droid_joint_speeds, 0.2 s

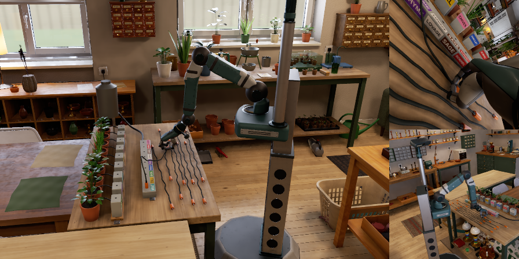R joints -3 53 122 -36 -16, 544 34 0, 9 -16 -98, 96 28 5, 0, tips 18 38 107, 19 57 108, 6 44 74. Torso joints 715. Base. Camera -10 1789 909, 20 -90 -39, -98 -22 1

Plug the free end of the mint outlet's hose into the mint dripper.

[-0.01, 0.00, 0.00, 0.00, 0.00, 1.00, 0.004, 0.022, -0.021, 0.009, -0.047, -0.020, 0.000, 0.003, -0.008, 0.000, 0.000, 0.000, 0.00]
